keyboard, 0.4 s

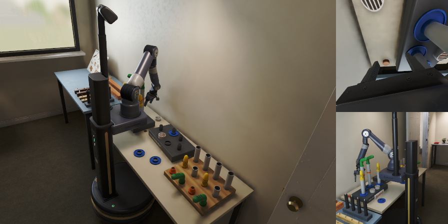R -112 954 1818, -30 93 20, -55 0 -83, 76. Base. Camera 1085, 4 49 87, 100 -8 0

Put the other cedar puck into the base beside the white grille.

> a45 f30 w79 i2 e3 j3
